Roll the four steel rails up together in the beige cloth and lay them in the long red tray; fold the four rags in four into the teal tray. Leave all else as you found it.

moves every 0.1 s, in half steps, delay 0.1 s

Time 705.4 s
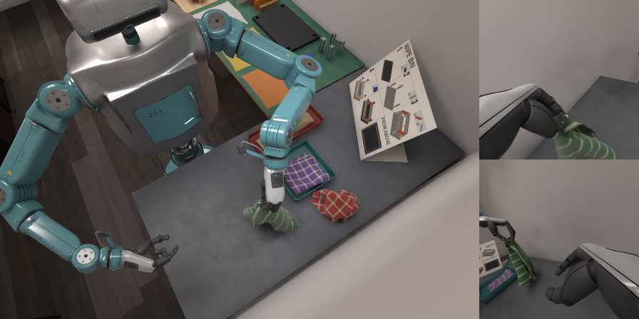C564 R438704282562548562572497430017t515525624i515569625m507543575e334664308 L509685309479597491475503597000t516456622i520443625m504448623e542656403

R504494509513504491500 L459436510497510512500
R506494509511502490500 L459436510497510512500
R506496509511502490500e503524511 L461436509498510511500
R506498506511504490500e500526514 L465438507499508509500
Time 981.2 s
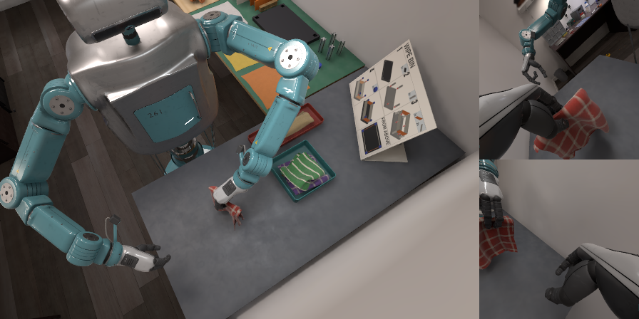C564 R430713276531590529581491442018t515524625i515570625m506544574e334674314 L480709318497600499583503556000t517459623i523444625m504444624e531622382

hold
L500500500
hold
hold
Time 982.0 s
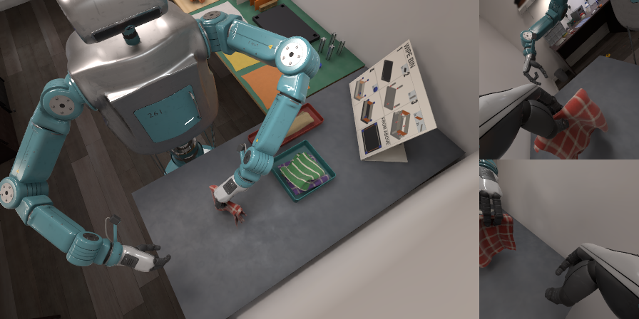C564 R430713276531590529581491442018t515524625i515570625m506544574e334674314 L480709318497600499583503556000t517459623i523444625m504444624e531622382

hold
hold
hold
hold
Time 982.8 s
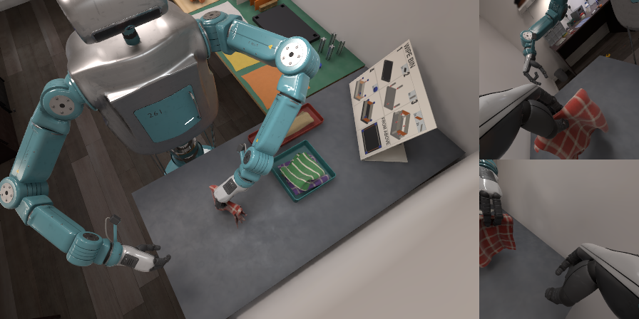C564 R430713276531590529581491442018t515524625i515570625m506544574e334674314 L480709318497600499583503556000t517459623i523444625m504444624e531622382

hold
hold
hold
hold
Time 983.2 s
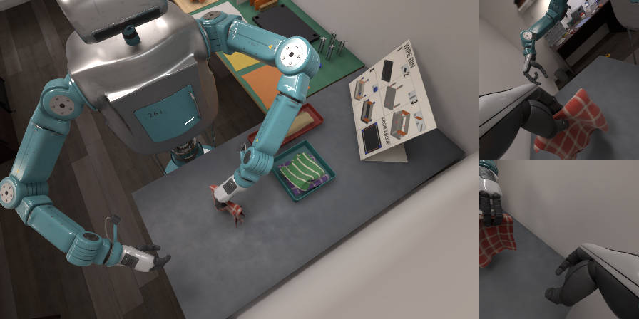C564 R430713276531590529581491442018t515524625i515570625m506544574e334674314 L480709318497600499583503556000t517459623i523444625m504444624e531622382

hold
hold
hold
hold
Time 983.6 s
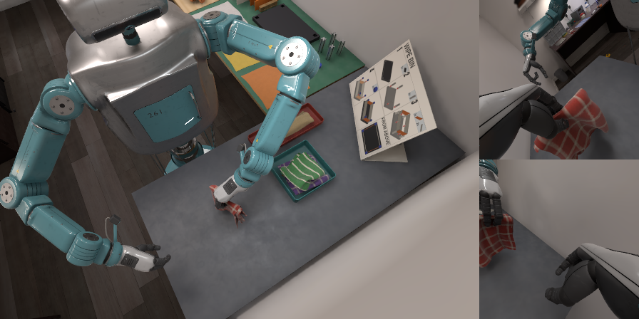C564 R430713276531590529581491442018t515524625i515570625m506544574e334674314 L480709318497600499583503556000t517459623i523444625m504444624e531622382

L513492513493494507500
L526486526486488515500
L534482533484486518500
L532484532486486519500
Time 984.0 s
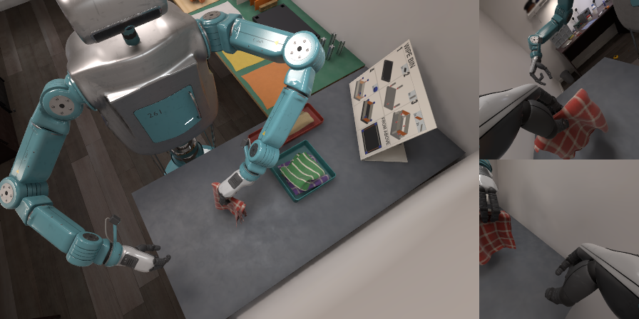C564 R430713276531590529581491442018t515524625i515570625m506544574e334674314 L484707322490599492579512560000t517459623i523444625m504444624e536623388

L530486531487484518500
L531486533489482514500
L532486536492478509500
L531488538494474506500
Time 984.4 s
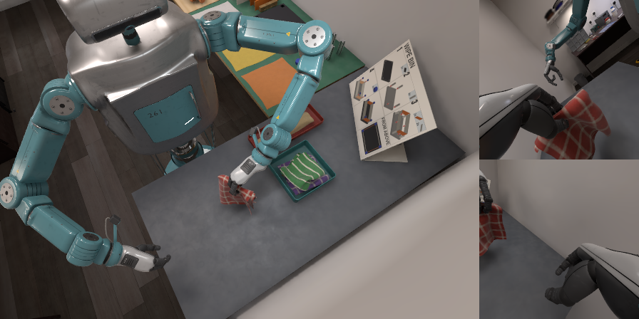C564 R430713276531590529581491442018t515524625i515570625m506544574e334674314 L491703329481596480567528569000t517459623i523444625m504444624e547627408

L531488538495474504500
L531490538496474502500
L531490538496472502500
L532490536496472502500e503484552
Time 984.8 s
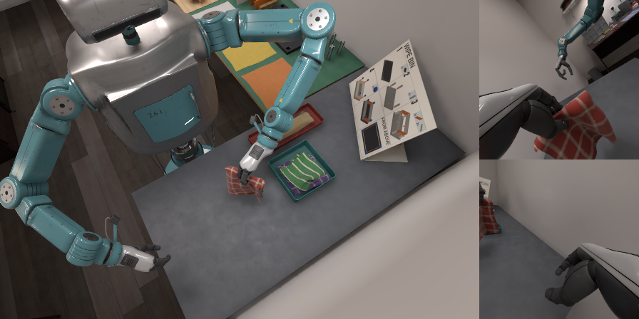C564 R430713276532590529581491442018t515524625i515570625m506544574e334674314 L498701337483595473550532580000t517459623i523444625m504443624e548622419

L529490532499476502500e506498558
L526492530502480501500e504508554
L524494529504480500500e502514553
L525496532512478500500e501514555
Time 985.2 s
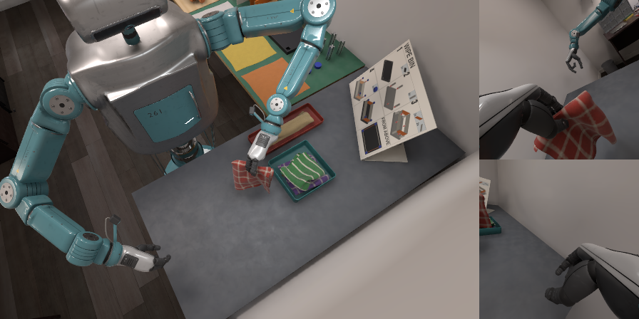C564 R430714276531590529581491442018t515524625i515570625m506544574e334674314 L504699344487595470535532588000t517459623i523444625m504443624e549623432

L525494535514478500500e498510553
L526494538517480499500e495506546
L526498538519480500500e494510543
L524496536519480500500e492508540
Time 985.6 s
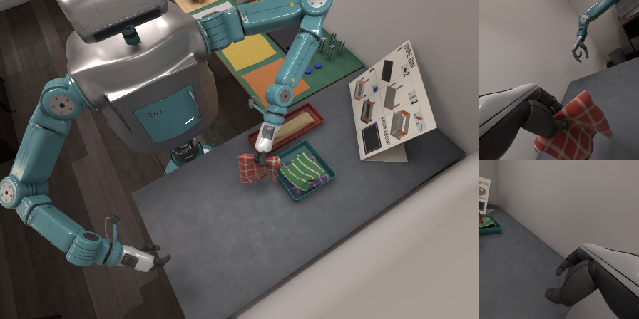C564 R430713276531590529581491442018t515524625i515570625m506544574e334674314 L509698351491597479523523595000t516459623i523444625m504443624e549625440

L525496535520478498500m501507497e494508536
L525496535520478498500e493516533
L525496535519480500500e493518533
L525496535519480500500e493518533
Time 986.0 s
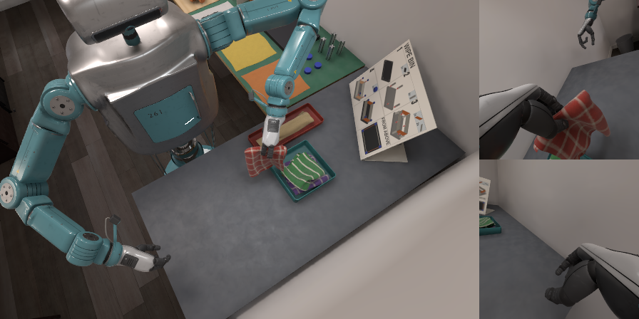C564 R430713276531590529581491442018t515524625i515570625m506544574e334674314 L515698359494599491507509599000t516459623i523444625m504443624e548627449

L525496535519478500500e494518529
L525498535518478502500e492522528
L527498536517478503500e491520530
L528500539518478504500e487520528
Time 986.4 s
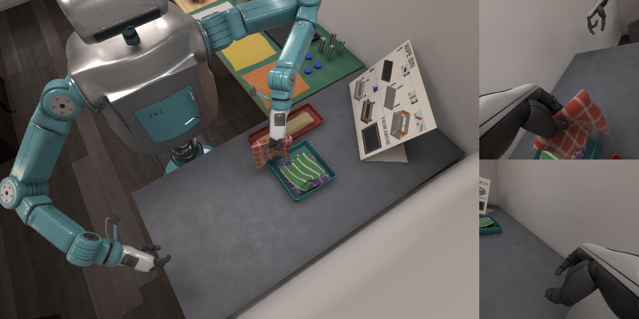C564 R430714276531590529581491442018t515524625i515570625m506544574e334674314 L520697367493600504491496600000t516459623i523444625m504444625e546632456

L527502540517480506500
L527504540516480508500
L527502540516478508500
L527502540516478508500e489512521
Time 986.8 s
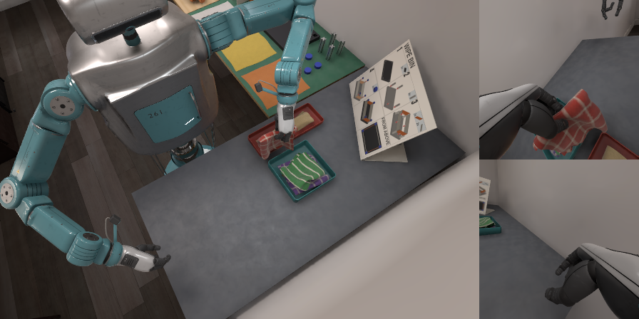C564 R430713276531590529581491442018t515524625i515570625m506544574e334674313 L526697377486598515475481595000t516459623i523444625m504443625e543638464

L527504540516478508500e491508522
L527506540516478508500e489506521
L524514536515482507500e491506518
L522522528510486506500e494506513
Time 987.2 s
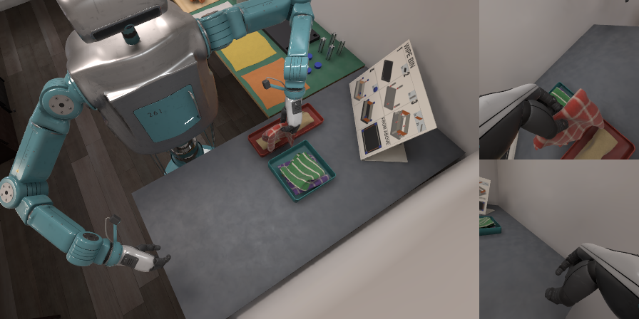C564 R430713276531590529581491442018t515524625i515570625m506544574e334673314 L532699386477594523462469587000t516459623i523444625m504443625e540640469

L520536522507490504500e496502510
L513548513504494500500
L507544507
L502524504
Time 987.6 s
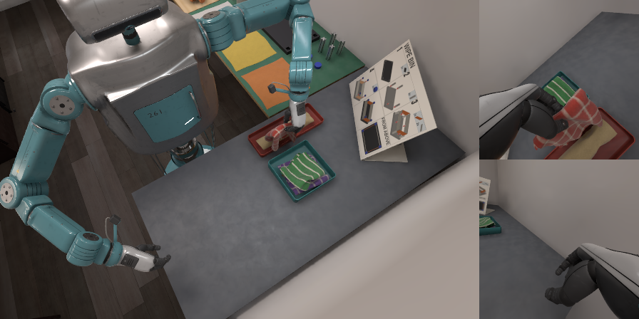C564 R430713276531590529581491442018t515524625i515570625m506544574e334674314 L535708389474593525458465584000t516459623i523445625m504443625e540640469

L502506501
hold
hold
hold
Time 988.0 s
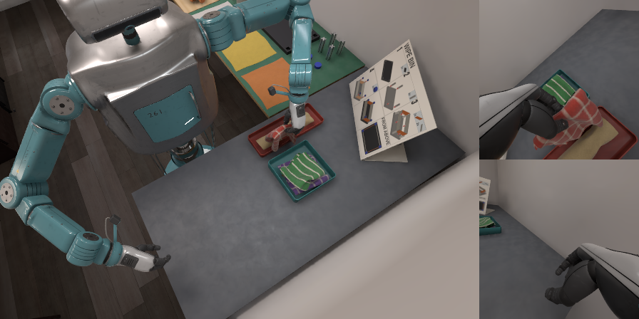C564 R430713276531590529581491442018t515524625i515570625m506544574e334674314 L535708389474593525458466584000t516459623i523445625m504443625e539640469

hold
L501500498
L506506490
L512514481
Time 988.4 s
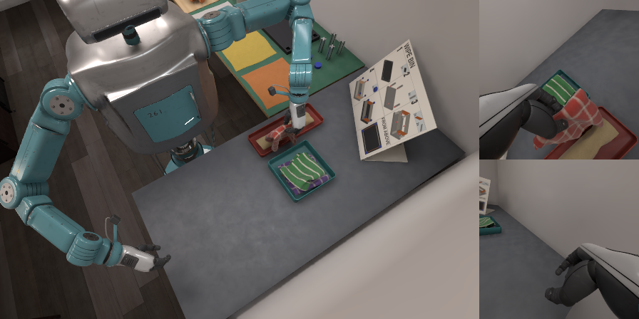C564 R430713276531590529581491442018t515524625i515570625m506544574e334674314 L535709389474593525458466584000t516459623i523445625m504443625e540640468

L514518478
L515518476
L515518476
L515518476
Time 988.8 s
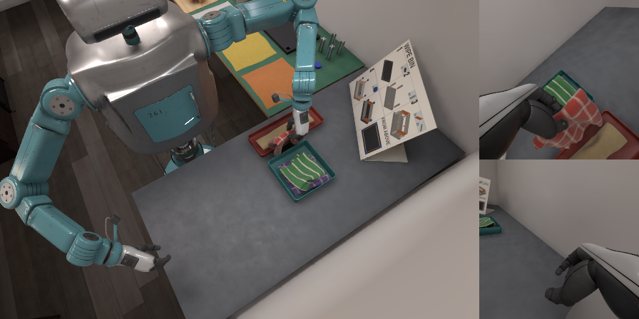C564 R430713276531590529581491442018t515524625i515570625m506544574e334674314 L538713384474593525458465584000t516459623i523445625m504443625e544638462

L514518478
L514518478
L515518476
L515516476
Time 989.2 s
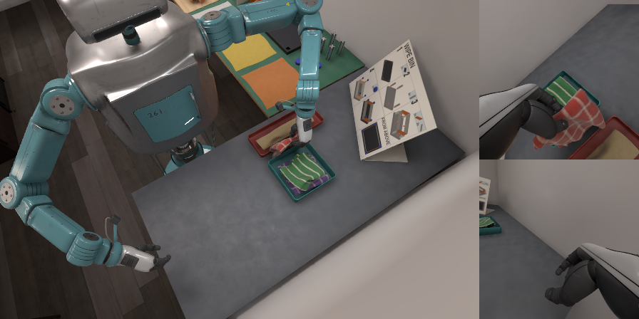C564 R430713276531590529581491442018t515524625i515570625m506544574e334674314 L542717379474593526458465584000t516459623i523445625m504443625e546636455

L515516476
L515516476
L515516476
L515516476
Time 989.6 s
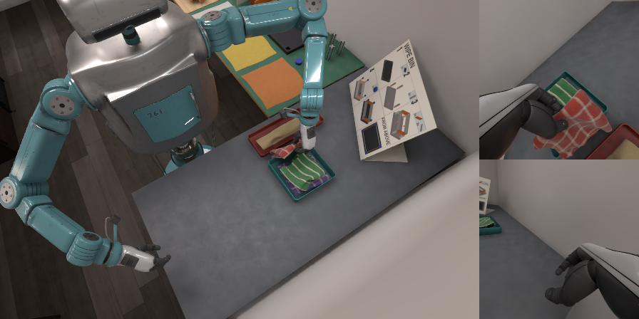C564 R430713276531590529581491442018t515524625i515570625m506544574e334674314 L544720374474593526458465584000t516459623i523445625m504443625e548636450

L515516476
L514514478
L510510487
hold
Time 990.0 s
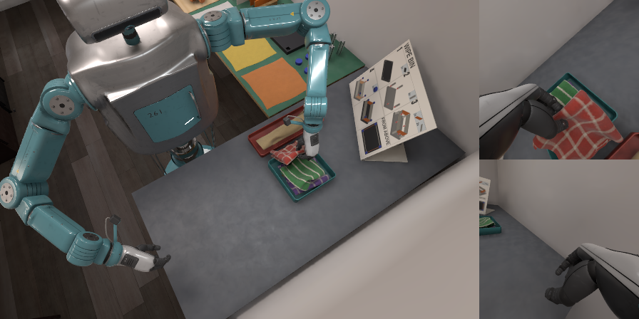C564 R430713276531590529581491442018t515524625i515570625m506544574e334674314 L547723369474593526458465584000t516459623i523445625m504443625e549636443

L500500500
hold
hold
L505502489
L511506479499498502500
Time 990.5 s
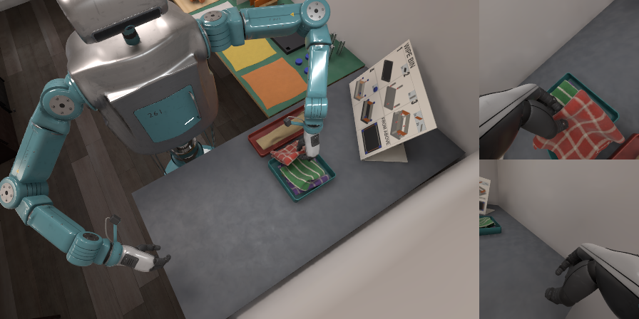C564 R430713276531590529581491442018t515524625i515570625m506544574e334674314 L548723369474593525458466584000t516459623i523445625m504443625e550636441

L513508472
L513508475499498502500
L513508475500496500500
L513508475500496500500
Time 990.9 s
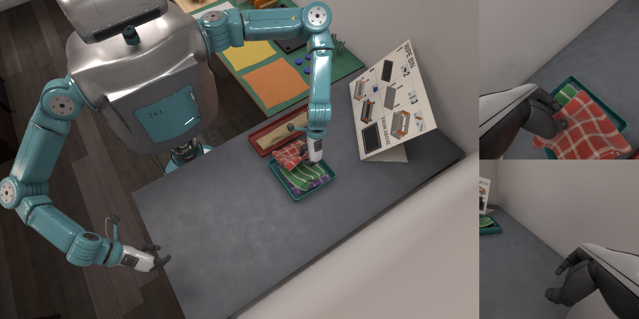C564 R430713276531590529581491442018t515524625i515570625m506544574e334674314 L550725364473593524457466584000t516459623i523445625m504443625e550637435

L514508473
L513508472498498499500
L511510474
L513510475500498500500
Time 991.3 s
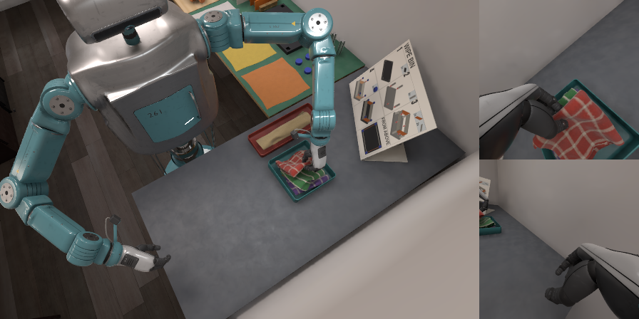C564 R430713276531590529581491442018t515524625i515570625m506544574e334674314 L553727358472593524456466583000t516459623i523445625m504443625e551638429

L513508475500498500500
L513508475501498498500
L515510476
L515512476499500497500
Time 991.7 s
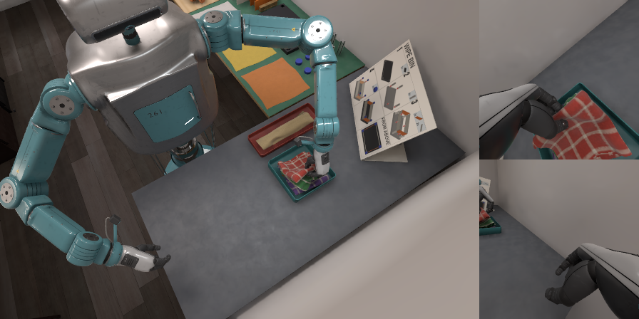C564 R430713276531590529581491442018t515524625i515570625m506544574e334674314 L556729352473593524455465582000t515459623i523445625m504443625e550640423

L514514478499500494500
L513512480499500494500
L506508487
hold
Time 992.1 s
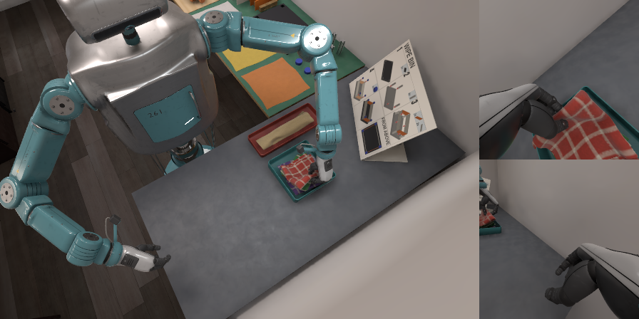C564 R430713276531590529581491442018t515524625i515570625m506544574e334674314 L559732348475594524454467582000t515459623i523445625m504443625e549642418

hold
L500500500
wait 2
L500502500498500496500t502485494i497511496m500505498
L501504498493502493500t500498499i498502499m500500499
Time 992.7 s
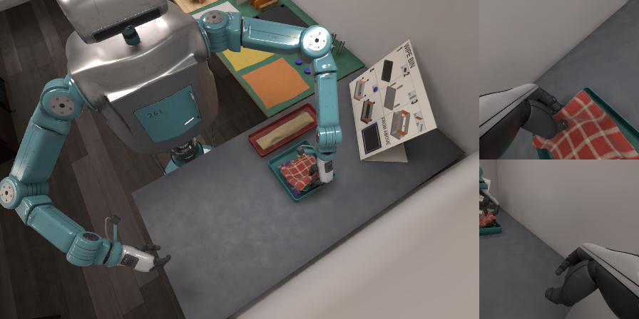C564 R430713276531590529581491442018t515524625i515570625m506544574e334674314 L559732348476594523453468582000t515459623i523445625m504443625e550642419

L501504498491502492500t500508501i498495500m500496500
L501504498492502490500t500507502m500497501
L501502498494500491500t500512502i499492501m500493501
L501502498493500493500t500506501i500496501m500497501
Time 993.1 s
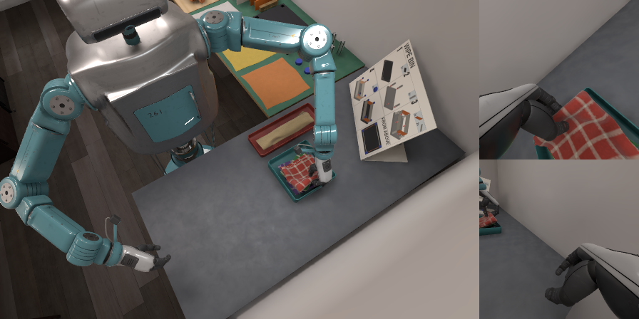C564 R430713276531590529581491442018t515524625i515570625m506544574e334674314 L559733347481596518453475584008t515464624i521441625m504441625e550642420

L502502497493500493500t500506500i500495500m500495500
L502502497491500492500t500501500i500499500m500499500
L502500497491500492500t500504500i500496500m500496500
L502500497492500495500t500501500i500498500m500498500
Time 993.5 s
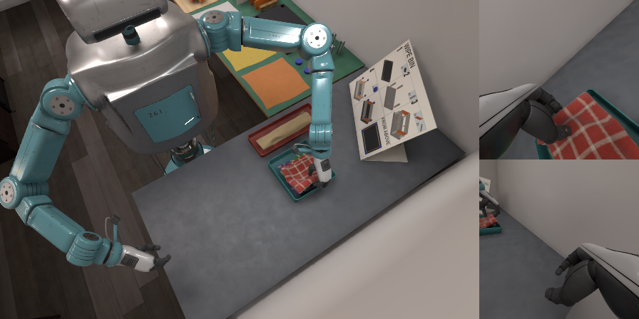C564 R430713276531590529581491442018t515524625i515570625m506544574e334674314 L560733346487598512451483586021t515471625i521436625m504436625e550642423

L502500497492500495500t500504500i500495500m500495500
L502502497493502493500t500501500i500499500m500499500
L502502497493502493500t500505500i500495500m500495500
L503500495493500493500i500497500
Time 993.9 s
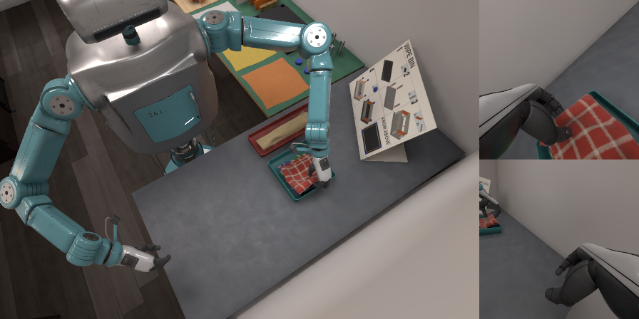C564 R430713276531590529581491442018t515524625i515570625m506544574e334674314 L560733345492599506452491587027t515474625i521432625m504432625e550644425

Lm500497500
L500500500498500499500
hold
hold
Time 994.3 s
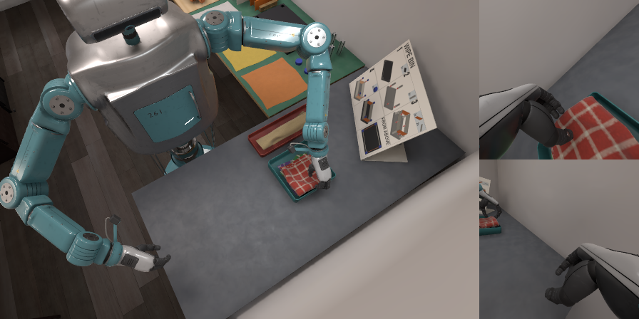C564 R430713276531590529581491442018t515524625i515570625m506544574e334674314 L561733344494600503451494587034t515477625i521429625m504429625e550644425

hold
hold
L502488497499500497500t500502500i500498500m500499500
L503474495497500493500m500498500
L501468494497500493500i500498500
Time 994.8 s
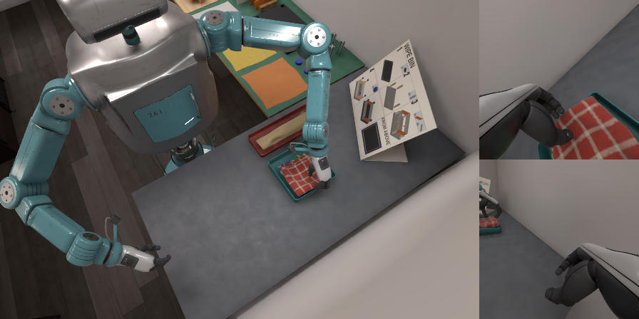C564 R430713276531590529581491442018t515524625i515570625m506544574e334674314 L561731344496600503451496587035t515478625i521428625m504428626e550643426

L503470495499500494500t500502500e502482501
L502470497i500499500m500499500
L504468498
L503470499498500499500
